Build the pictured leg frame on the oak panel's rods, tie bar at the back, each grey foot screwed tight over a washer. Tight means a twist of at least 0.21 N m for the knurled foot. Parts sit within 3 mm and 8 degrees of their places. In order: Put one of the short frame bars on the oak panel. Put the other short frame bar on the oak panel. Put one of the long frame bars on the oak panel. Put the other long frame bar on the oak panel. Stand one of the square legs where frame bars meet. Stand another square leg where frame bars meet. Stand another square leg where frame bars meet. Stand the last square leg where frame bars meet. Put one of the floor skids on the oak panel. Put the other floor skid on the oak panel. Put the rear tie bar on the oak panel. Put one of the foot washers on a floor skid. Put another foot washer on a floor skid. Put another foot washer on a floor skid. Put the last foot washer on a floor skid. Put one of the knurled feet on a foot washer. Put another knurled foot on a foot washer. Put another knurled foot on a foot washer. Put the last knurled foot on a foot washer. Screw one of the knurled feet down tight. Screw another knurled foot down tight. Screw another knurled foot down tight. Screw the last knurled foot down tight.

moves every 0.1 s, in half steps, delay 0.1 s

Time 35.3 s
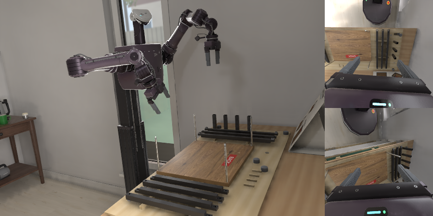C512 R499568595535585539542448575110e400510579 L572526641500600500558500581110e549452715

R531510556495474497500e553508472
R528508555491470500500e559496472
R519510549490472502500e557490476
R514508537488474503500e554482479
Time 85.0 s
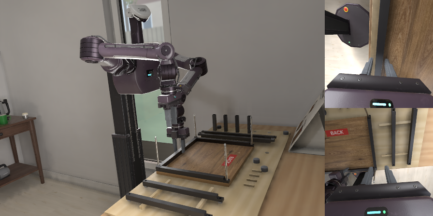C512 R505575521500600500447500415042e434491526 L512628588500600500586500448034e551524641

R540522536500506500500e553488500 L513430519
R549526542500508500500e561488502 L520418529
R549524542500508500500e561494502 L530414540e539434535
R542522537498508499500e552500502 L537422553e539418544
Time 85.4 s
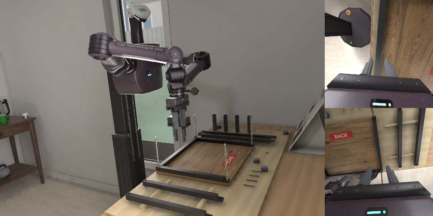C512 R514581529499600500442500418042e446489526 L516612592500600500586500448034e559513647

R530516529e540502503 L544432562e537412554
R519510522501504498500e528502502 L550440569e536430570
R511504514 L552448573e539450582
L557454577e537464592
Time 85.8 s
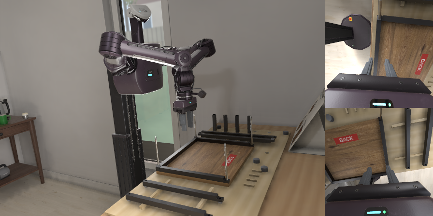C512 R521584534500600500439500421042e452489527 L526597606500600500586500448034e568498662

L558458580e532470598
R499498502 L558458580e525472604
L558460580e512460603
L559460578e500450601
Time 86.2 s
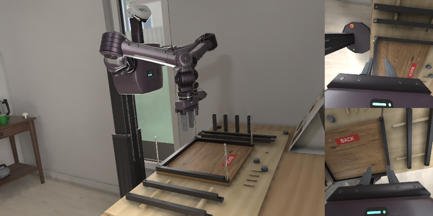C512 R521585534500600500439500421042e452489527 L539588623500600500586500448034e573490685

L559458578500500500500e493464607
L556458579e489484610
L558462580e483494609
L561466579e477502602
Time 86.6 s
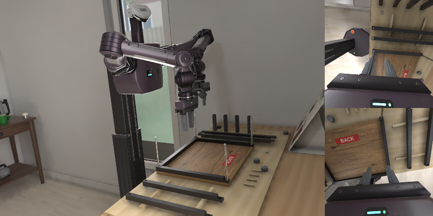C512 R521585534500600500439500421042e452489527 L552579640500600499585500448034e570485710

L553472571e477508584
L544482558e480510563
L533492544e485512542
L521500532e491510524
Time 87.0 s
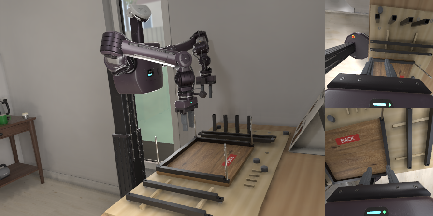C512 R521585534500600500439500421042e452489527 L564574654500600499585500448034e565487726

L511502518
L505502509
hold
hold
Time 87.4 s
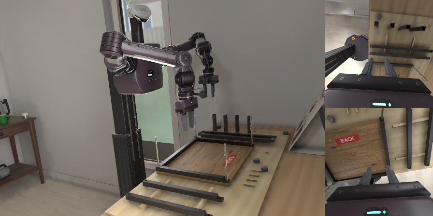C512 R521585534500600500439500421042e452489527 L566575657500600500586500448034e564488729

hold
hold
R497498501 L496498500
R496498498 L496498498
hold
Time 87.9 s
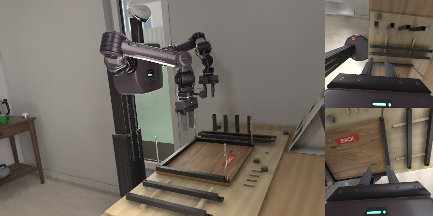C512 R521584534500600500439500421042e451489526 L566575657500600500585500448034e564488728

hold
hold
B500500501
B500498508
B499496522
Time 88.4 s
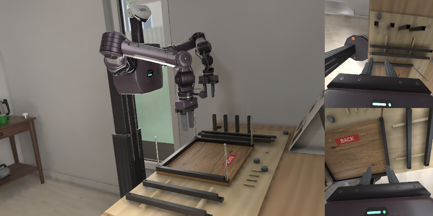C512 R522584534500600500440500420042e452489526 L566575658500600500586500449034e564488729

B498493539
B498491552
B498490561
B498489566
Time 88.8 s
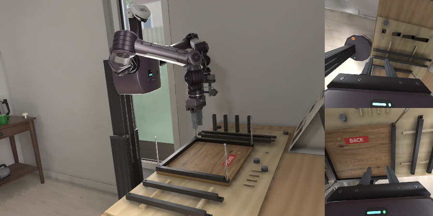C512 R537584542500600500452500412042e469489524 L562575671500600500593500462034e549488741

B498488568
R497500501 L497500501 B498489565
B498490558
B499492547
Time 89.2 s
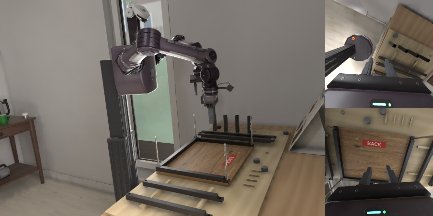C512 R554585557500600500471500404042e492489525 L553575688500600500598500481034e527488754

B499494534
B499497518
hold
hold
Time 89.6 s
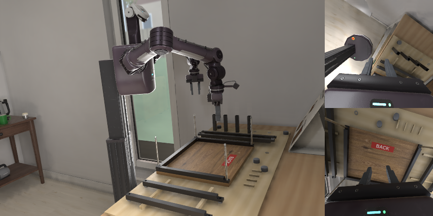C512 R559585562500600500477500403042e499489527 L550575693500600500599500488034e519488757

hold
hold
R504506515500502500500
R513514530500504500500
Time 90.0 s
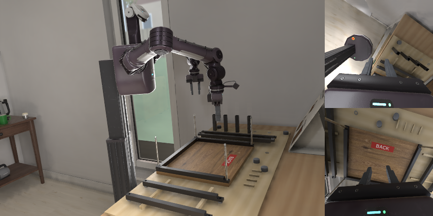C512 R560585563500600500476500403042e500489527 L550575693500600500599500488034e519488757

R521522545500506500500
R529528557500508500500
R534536571500510500500
R540542580501512498500
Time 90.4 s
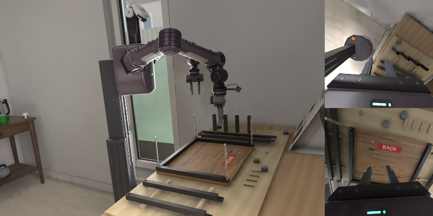C512 R566592575499600500471500404042e511492535 L550575693500600500599500488034e519488757

R542544585499512497500
R543544588498512499500e569528580
R543544588500514500500e564532587
R544544586501514498500e554540584
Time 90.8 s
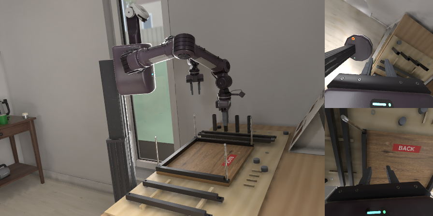C512 R577602595499600500461499408042e526498552 L550575693500600500599500488034e519488757

R543546584501512498500e546546587
R541548583501512498500e539546597
R537546577501510498500
R533544566501510498500
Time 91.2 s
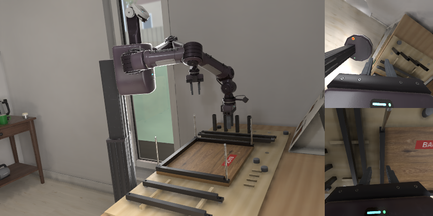C512 R586613613500600500453500412042e535508572 L550575693500600500599500488034e519488757

R525540551501508498500
R518536537501506498500
R511528523
R505520513500502500500
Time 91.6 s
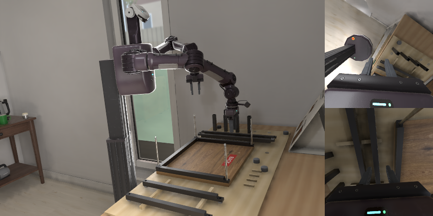C512 R591621623500600500449500414042e536516585 L550575693500600500599500488034e519488757

R502508505
R497502501
R496498498
hold
